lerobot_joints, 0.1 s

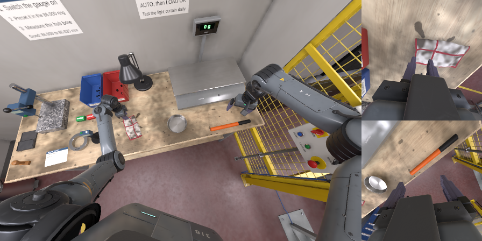R joints 96 21 -121 66 -66 16 137, 604 -216 268, 0 0 -100, 0 -100 0, 94. L joints 14 10 39 74 -41 -92 -49, 439 500 90, 0 -1 -100, -76 -65 1, 30. Torso joints 695. Base. Camera 214 15 902, 35 10 -93, 27 -96 0
{"right_j1.pos": 95.8, "right_j2.pos": 21.4, "right_j3.pos": -120.5, "right_j4.pos": 65.9, "right_j5.pos": -65.8, "right_j6.pos": 16.2, "right_j7.pos": 136.5, "right_grip.pos": 100, "left_j1.pos": 14.0, "left_j2.pos": 9.6, "left_j3.pos": 38.9, "left_j4.pos": 74.2, "left_j5.pos": -41.2, "left_j6.pos": -92.0, "left_j7.pos": -48.5, "left_grip.pos": 32, "t1.pos": 694.5, "forward.pos": 0.0, "left.pos": 0.0, "turn_left.pos": 0.0}

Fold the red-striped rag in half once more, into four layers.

{"right_j1.pos": 95.8, "right_j2.pos": 21.4, "right_j3.pos": -120.5, "right_j4.pos": 65.9, "right_j5.pos": -65.8, "right_j6.pos": 16.2, "right_j7.pos": 136.5, "right_grip.pos": 100, "left_j1.pos": 15.6, "left_j2.pos": 13.7, "left_j3.pos": 35.2, "left_j4.pos": 65.0, "left_j5.pos": -38.1, "left_j6.pos": -86.7, "left_j7.pos": -47.9, "left_grip.pos": 25, "t1.pos": 694.5, "forward.pos": -0.2, "left.pos": 0.0, "turn_left.pos": 0.0}
